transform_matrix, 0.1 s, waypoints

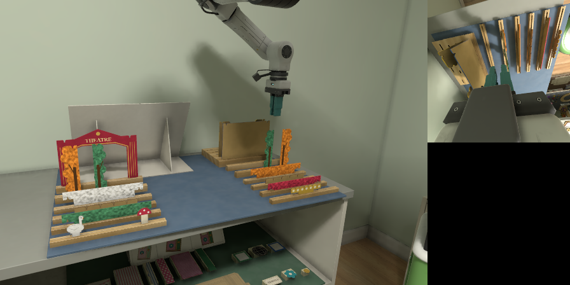R 514 -420 240, 0 0 -100, -89 46 0, 12. Base. Camera -15 637 427, 59 -76 -26, -78 -62 3
matrix: -0.456 -0.890 0.003 0.514 -0.890 0.456 0.002 -0.420 -0.003 -0.002 -1.000 0.240; gripper: 0.012
base: 0.000 0.000 0.000

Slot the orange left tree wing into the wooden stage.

matrix: -0.449 -0.893 0.001 0.422 -0.893 0.449 -0.003 -0.417 0.002 -0.002 -1.000 0.229
